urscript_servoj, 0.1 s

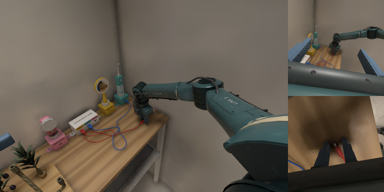R joints 71 37 -94 57 -101 70 106, 564 -339 14, 1 -10 -100, -99 -12 0, 29. L joints 18 28 2 137 -96 65 -20, 396 98 392, 43 -90 -7, -90 -43 -4, 110. Torso joints 494. Base. Head -32 37. Camera 103 -47 587, 68 -43 -60, -53 -85 0
servoj([1.2318, 0.6473, -1.6344, 0.9898, -1.7577, 1.2262, 1.8572]) # right
rq_move(189) # right
servoj([0.3084, 0.4862, 0.0336, 2.3836, -1.6719, 1.1310, -0.3523]) # left
rq_move(0) # left
set_torso([0.494])
set_base([0.000, 0.000, 0.0000])
set_head([-0.5638, 0.6431])

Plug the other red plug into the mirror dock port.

servoj([1.2558, 0.6326, -1.6825, 1.0414, -1.8436, 1.2555, 1.9597]) # right
rq_move(182) # right
servoj([0.3075, 0.4862, 0.0349, 2.3833, -1.6705, 1.1311, -0.3532]) # left
set_base([0.000, 0.000, 0.0001])
